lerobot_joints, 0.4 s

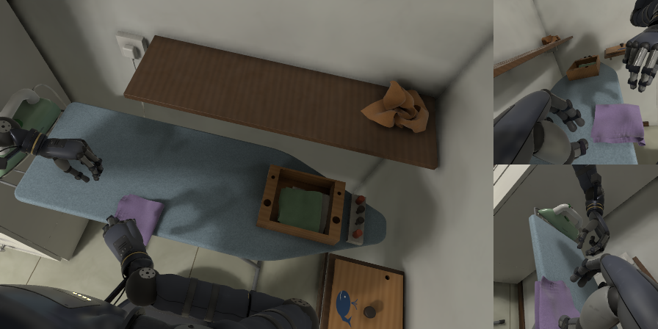R joints 22 33 -89 130 -24 -58 45, 292 47 978, 37 18 -91, 51 78 37, 52, tips 15 14 124, 24 80 125, 6 80 125, -10 40 66, -22 39 60. L joints 25 58 -47 93 123 -56 -63, 424 196 992, -22 -45 -86, -40 85 -34, 17, tips 15 -31 124, 24 -63 125, 7 -63 125, -10 -40 66, -21 -39 60. Torso joints 868. Base. Camera 120 -253 1833, 47 5 -88, 22 -97 7
{"right_j1.pos": 22.4, "right_j2.pos": 33.2, "right_j3.pos": -88.9, "right_j4.pos": 130.0, "right_j5.pos": -24.4, "right_j6.pos": -57.9, "right_j7.pos": 45.0, "right_grip.pos": 54, "right_thumb_x.pos": 15.4, "right_thumb_y.pos": 13.6, "right_thumb_z.pos": 123.9, "right_index_x.pos": 24.0, "right_index_y.pos": 80.2, "right_index_z.pos": 125.3, "right_middle_x.pos": 6.4, "right_middle_y.pos": 80.4, "right_middle_z.pos": 125.2, "right_ring_x.pos": -10.0, "right_ring_y.pos": 40.0, "right_ring_z.pos": 65.9, "right_little_x.pos": -21.5, "right_little_y.pos": 39.1, "right_little_z.pos": 59.7, "left_j1.pos": 25.2, "left_j2.pos": 57.6, "left_j3.pos": -46.8, "left_j4.pos": 93.2, "left_j5.pos": 123.2, "left_j6.pos": -56.2, "left_j7.pos": -62.6, "left_grip.pos": 18, "left_thumb_x.pos": 15.3, "left_thumb_y.pos": -30.9, "left_thumb_z.pos": 124.2, "left_index_x.pos": 23.9, "left_index_y.pos": -63.0, "left_index_z.pos": 125.4, "left_middle_x.pos": 6.7, "left_middle_y.pos": -62.9, "left_middle_z.pos": 125.3, "left_ring_x.pos": -10.2, "left_ring_y.pos": -39.9, "left_ring_z.pos": 66.2, "left_little_x.pos": -21.1, "left_little_y.pos": -38.6, "left_little_z.pos": 60.0, "t1.pos": 867.8, "forward.pos": 0.0, "left.pos": 0.0, "turn_left.pos": 0.0}

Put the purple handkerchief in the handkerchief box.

{"right_j1.pos": 9.3, "right_j2.pos": 39.0, "right_j3.pos": -83.2, "right_j4.pos": 123.5, "right_j5.pos": -55.9, "right_j6.pos": -39.6, "right_j7.pos": 69.4, "right_grip.pos": 54, "right_thumb_x.pos": 15.4, "right_thumb_y.pos": 13.7, "right_thumb_z.pos": 123.9, "right_index_x.pos": 24.0, "right_index_y.pos": 80.2, "right_index_z.pos": 125.3, "right_middle_x.pos": 6.4, "right_middle_y.pos": 80.4, "right_middle_z.pos": 125.2, "right_ring_x.pos": -10.1, "right_ring_y.pos": 40.0, "right_ring_z.pos": 66.1, "right_little_x.pos": -21.5, "right_little_y.pos": 39.6, "right_little_z.pos": 59.7, "left_j1.pos": 28.2, "left_j2.pos": 60.4, "left_j3.pos": -49.8, "left_j4.pos": 97.4, "left_j5.pos": 117.6, "left_j6.pos": -52.7, "left_j7.pos": -49.1, "left_grip.pos": 18, "left_thumb_x.pos": 15.3, "left_thumb_y.pos": -31.1, "left_thumb_z.pos": 124.1, "left_index_x.pos": 23.9, "left_index_y.pos": -62.9, "left_index_z.pos": 125.5, "left_middle_x.pos": 6.7, "left_middle_y.pos": -62.8, "left_middle_z.pos": 125.3, "left_ring_x.pos": -10.3, "left_ring_y.pos": -39.9, "left_ring_z.pos": 66.1, "left_little_x.pos": -20.7, "left_little_y.pos": -38.6, "left_little_z.pos": 60.1, "t1.pos": 868.0, "forward.pos": 0.0, "left.pos": 0.0, "turn_left.pos": 0.0}
